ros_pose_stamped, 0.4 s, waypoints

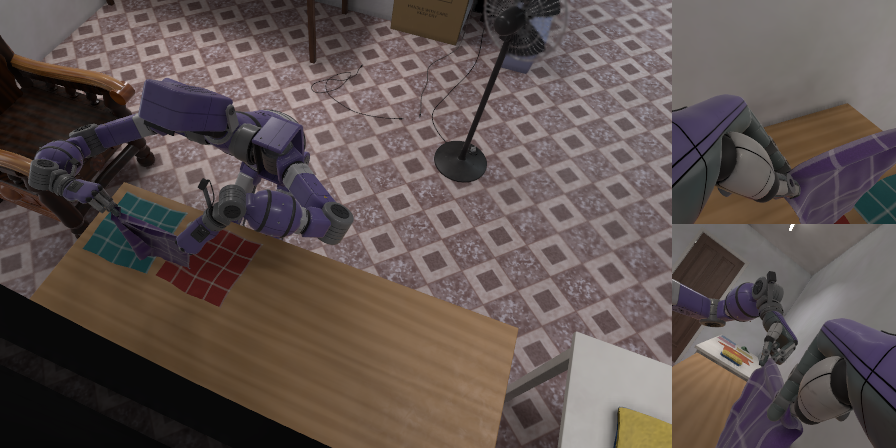R 472 -107 1107, -2 70 -72, -1 72 70, 0, tips 5 52 120, 20 35 119, 6 47 62, -10 43 56. L 470 117 1107, -6 -57 -82, -100 10 0, 0, tips 15 -40 126, 17 -51 125, 7 -45 63, -10 -44 56. Base. Camera 826 741 2184, -47 -22 -86, -44 90 1
right_pose: {position: {x: 0.4717, y: -0.1065, z: 1.1066}, orientation: {x: 0.009, y: -0.926, z: -0.377, w: 0.008}}
right_gripper: {position: 0.0000}
right_thumb: {thumb_x: 0.0045, thumb_y: 0.0521, thumb_z: 0.1203}
right_index: {index_x: 0.0196, index_y: 0.0346, index_z: 0.1189}
right_middle: {middle_x: 0.0063, middle_y: 0.0468, middle_z: 0.0623}
right_ring: {ring_x: -0.0099, ring_y: 0.0427, ring_z: 0.0556}
left_pose: {position: {x: 0.4696, y: 0.1174, z: 1.1072}, orientation: {x: 0.640, y: -0.708, z: 0.201, w: 0.220}}
left_gripper: {position: 0.0000}
left_thumb: {thumb_x: 0.0152, thumb_y: -0.0399, thumb_z: 0.1258}
left_index: {index_x: 0.0168, index_y: -0.0509, index_z: 0.1254}
left_middle: {middle_x: 0.0065, middle_y: -0.0452, middle_z: 0.0626}
left_ring: {ring_x: -0.0101, ring_y: -0.0436, ring_z: 0.0556}
base: {forward: 0.0000, left: 0.0000, turn_left: 0.000}

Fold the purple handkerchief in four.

right_pose: {position: {x: 0.4727, y: -0.1046, z: 1.1075}, orientation: {x: -0.011, y: -0.940, z: -0.341, w: -0.004}}
right_thumb: {thumb_x: 0.0160, thumb_y: 0.0580, thumb_z: 0.1193}
right_index: {index_x: 0.0198, index_y: 0.0352, index_z: 0.1185}
right_middle: {middle_x: 0.0065, middle_y: 0.0445, middle_z: 0.0630}
right_ring: {ring_x: -0.0099, ring_y: 0.0422, ring_z: 0.0557}
left_pose: {position: {x: 0.4705, y: 0.1144, z: 1.1076}, orientation: {x: 0.639, y: -0.708, z: 0.201, w: 0.222}}
left_gripper: {position: 0.0004}
left_thumb: {thumb_x: 0.0162, thumb_y: -0.0568, thumb_z: 0.1195}
left_index: {index_x: 0.0195, index_y: -0.0364, index_z: 0.1200}
left_middle: {middle_x: 0.0065, middle_y: -0.0445, middle_z: 0.0633}
left_ring: {ring_x: -0.0101, ring_y: -0.0430, ring_z: 0.0557}
